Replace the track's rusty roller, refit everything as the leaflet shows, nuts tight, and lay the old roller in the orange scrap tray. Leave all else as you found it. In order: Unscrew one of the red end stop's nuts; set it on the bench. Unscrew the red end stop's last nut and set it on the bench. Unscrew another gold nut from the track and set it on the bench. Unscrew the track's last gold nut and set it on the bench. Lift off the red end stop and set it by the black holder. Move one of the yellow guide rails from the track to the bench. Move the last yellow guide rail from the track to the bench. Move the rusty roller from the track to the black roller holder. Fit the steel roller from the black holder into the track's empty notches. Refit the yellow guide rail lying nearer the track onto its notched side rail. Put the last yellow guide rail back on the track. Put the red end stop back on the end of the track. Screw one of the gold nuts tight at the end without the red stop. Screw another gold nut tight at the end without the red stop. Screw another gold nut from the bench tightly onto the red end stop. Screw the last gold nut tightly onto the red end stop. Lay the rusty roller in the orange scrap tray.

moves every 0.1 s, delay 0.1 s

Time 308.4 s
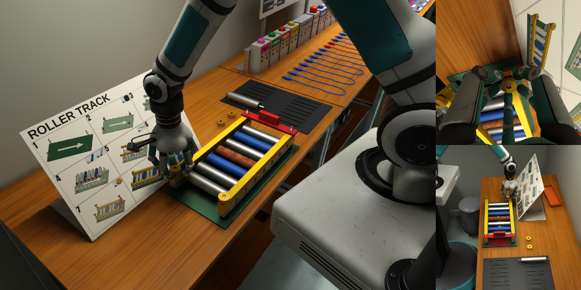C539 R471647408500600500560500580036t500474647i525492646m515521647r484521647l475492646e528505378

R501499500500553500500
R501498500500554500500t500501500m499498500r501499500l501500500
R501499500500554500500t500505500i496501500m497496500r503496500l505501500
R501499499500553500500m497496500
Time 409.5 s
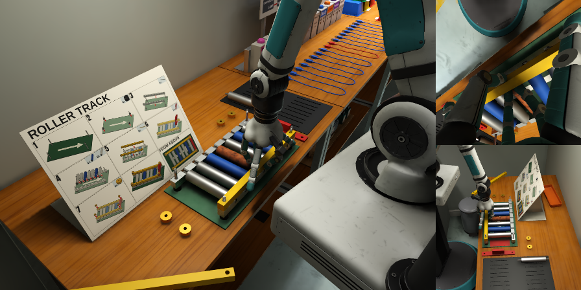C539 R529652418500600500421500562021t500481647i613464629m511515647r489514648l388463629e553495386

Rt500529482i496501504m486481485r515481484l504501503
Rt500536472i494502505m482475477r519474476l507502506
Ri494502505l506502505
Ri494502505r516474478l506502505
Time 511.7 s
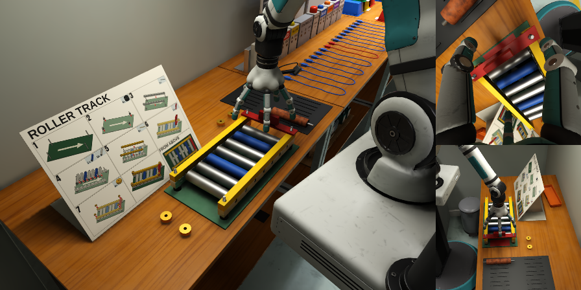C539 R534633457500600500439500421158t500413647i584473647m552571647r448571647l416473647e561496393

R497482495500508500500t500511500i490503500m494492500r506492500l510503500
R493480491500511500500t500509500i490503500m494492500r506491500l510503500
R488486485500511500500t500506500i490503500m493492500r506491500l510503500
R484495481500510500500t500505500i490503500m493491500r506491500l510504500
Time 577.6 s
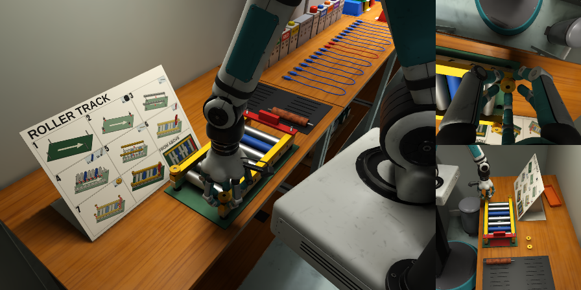C539 R503647383500600500407500463036t500474646i525492646m515521646r485521646l475492646e545492366

R502500500500446500500
R501499500500446500500
R501499500500446500500
R501499500500446500500
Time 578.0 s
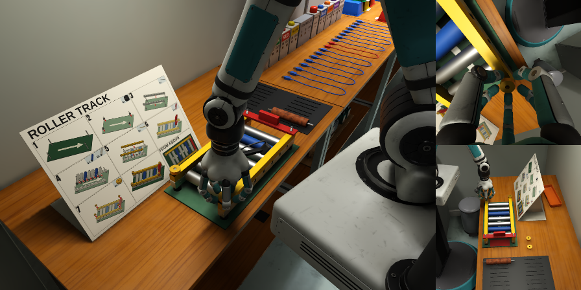C539 R503647383500600500462500408036t500474646i525492646m515521646r485521646l475492646e544492366

R502499500500446500500
R501499500500446501500
R501499500500446501500t500504500i497501500m498498500r502497500l503501500
R501499500500446500500i496501500m498497500r503497500l504501500
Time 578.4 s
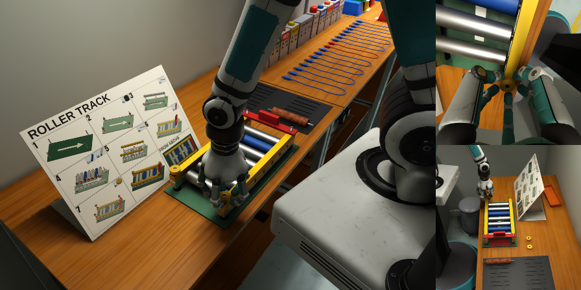C539 R503647383500600500540500408036t500474646i525492646m515521646r485521646l475492646e545492366

R502500500500458500500t500505500i496501500r503496500l504501500
R502500500500479500500t500505500i495501500m498497500r503496500l504501500
Rt500499500i495501500m498497500r503496500l504501500
Ri495501500m498497500r503496500l504501500
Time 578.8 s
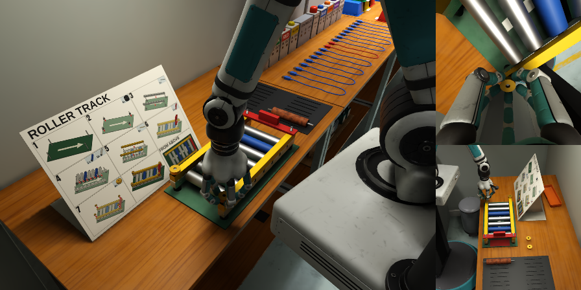C539 R503647383500600500578500437027t500478647i521494647m513518646r488517647l479493647e544492366

Ri500499500m498497501r500500499l501500500
R501499500500512500500m498497500l500500499
R501500500500534500500i500500499m497496500
R501500500500549500500i498501499m499499500r500499500l502501500
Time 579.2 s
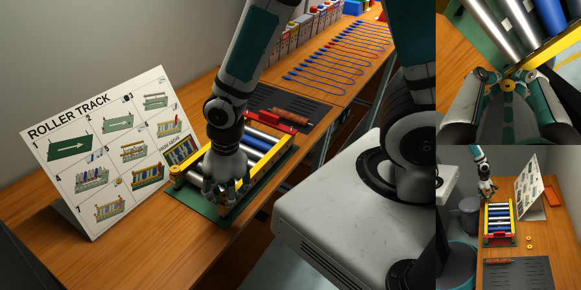C539 R503647383500600500569500428027t500476647i521492647m511515647r488517646l479493647e544492366

R501499500500553501500t500504498i492503496m496495496r504495497l508502497
R501499501500554501500t500509496i487505494m492491493r507490495l514503494
R501500501500554500500t500511495i484505492m490487491r509487492l518504491
R501499501500554499500i486504493
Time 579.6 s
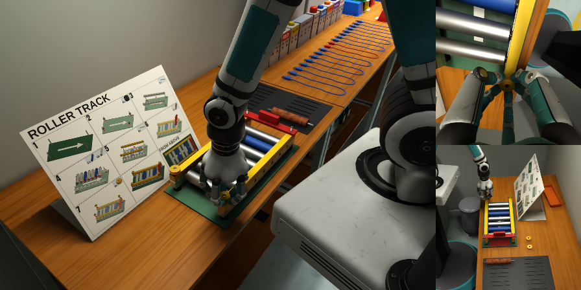C539 R503647382500600500497500400023t500478646i518494646m511514646r489515646l479495647e544492366

R501499500500554500500r509488492
R502499500500554500500m490488491l517502491
R502499501500554500500
R503499501500554500500
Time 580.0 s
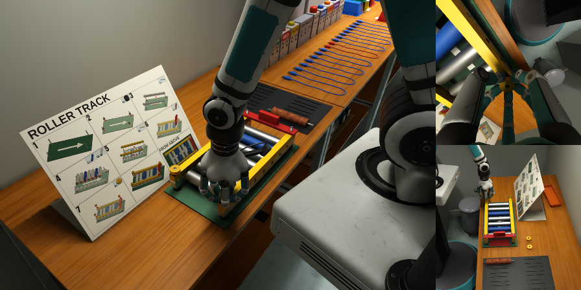C539 R503647382500600500427500432023t500479646i518495646m511514646r489515646l479496647e544492366

R503499500500554500500
R503499500500554500500
R504499500499554499500
R504499500499554499500
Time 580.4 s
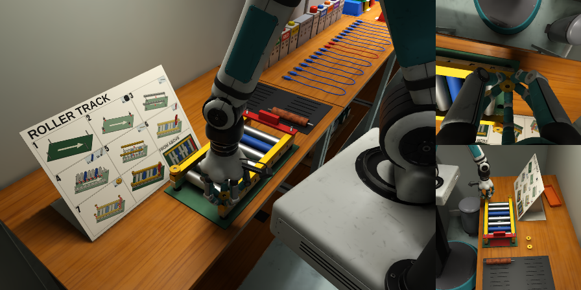C539 R503647383500600500401500515023t500479646i518495646m511514646r489515646l480496647e544492366

R504499499500554500500
R504499499500554500500t500508496i485503492m489489492
R504499499500554500500
R504499499500555499500
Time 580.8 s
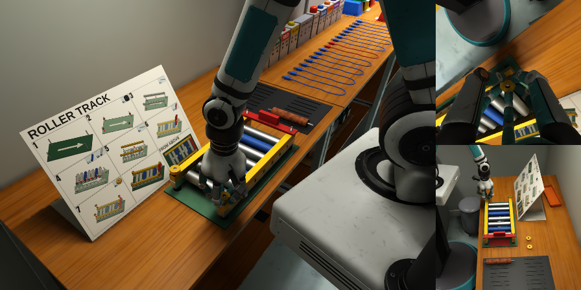C539 R503647383499600500442499582023t500479646i518495646m511514646r489515646l480496646e544492366

R504499498499554500500
R504499498499554500500m488488491l517501492
R504499498500554500500
R503499498500554499500
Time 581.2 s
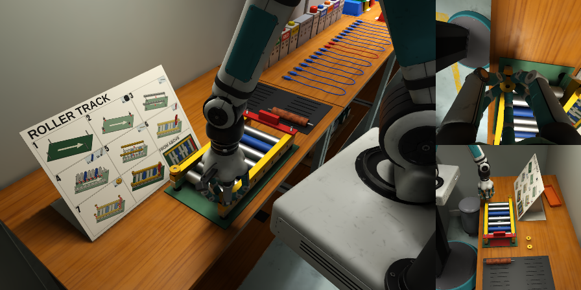C539 R503647383499600500509500600023t500479646i518495646m511514646r489515646l480496646e544492366

R503499498499554500500m488489492
R503499498499554500500
R502499498500554500500
R502499498500554499500t500505498i489502495m491492494r506491495l512501495
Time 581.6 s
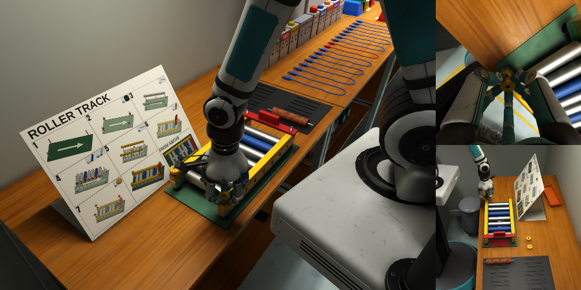C539 R503647383500600500578500563023t500479646i518495646m511514647r490515646l480496647e544492366

R502499498500554500500t500502500i497501499m497498499r502497499l504500499
R501499498500552500500t500499500i501500500m500501500r500501500l499500500
R501499498500534500500m500501500r500501500
R501500499500513500500t500499499m500501499r499501499l499500499
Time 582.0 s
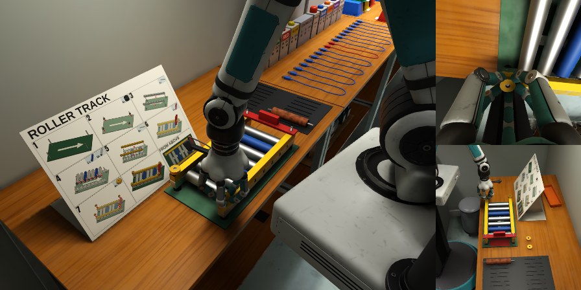C539 R503647383500600500600500493026t500478646i520494647m513515647r489517646l479496647e544492366

Ri500500499
Rt500497500i502499499m500502499r497502500l497498500
R502499499500497500500t500498500m500502499r498502500
R502499499500480500500t500499500l498499500
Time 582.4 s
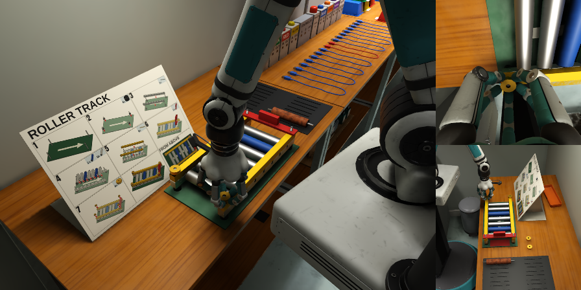C539 R503647383500600500599500488029t500476646i522494646m514517647r488518646l477495646e544492366

R501499500500459500500t500501500m500501500
R501499501500448500500
R501499500499446500500
R501499500499446500500i501499500m501502500r499501500l499499500
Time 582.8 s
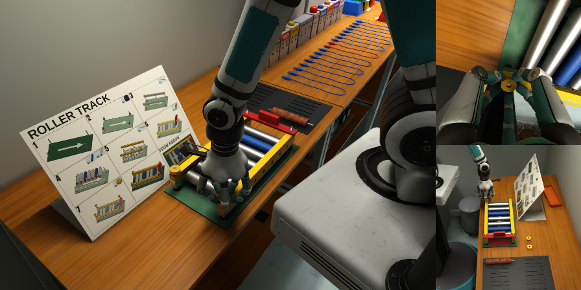C539 R503647383500600500589500546031t500476646i523493646m514518646r487519646l476495646e544492366

R501500500500446500500t500499500m502502500
R501500500500446500500m502502500
R502499500500446500500r499501500l499499500
R502499500500446501500t500499501m500501500r499501501l500499500
